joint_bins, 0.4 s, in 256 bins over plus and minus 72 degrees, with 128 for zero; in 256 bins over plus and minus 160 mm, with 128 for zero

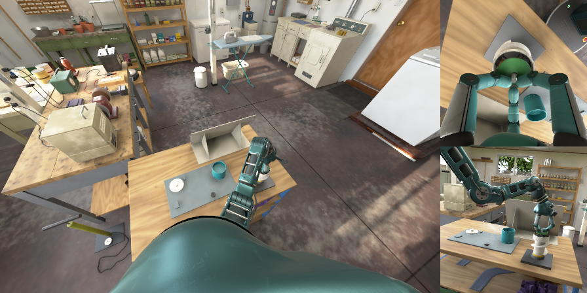R joints 38 30 79 -24 -77 -144, 457 -354 1002, 0 0 -100, -25 97 0, 11, tips 0 -13 136, 12 7 136, -13 7 136. Torso joints 824. Base. Camera 103 -20 1713, 60 -16 -78, -26 -97 0

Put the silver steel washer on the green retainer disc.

128 128 127 128 128 128 0 128 129 127 126 127 126 130 126 126 128 128 128 128
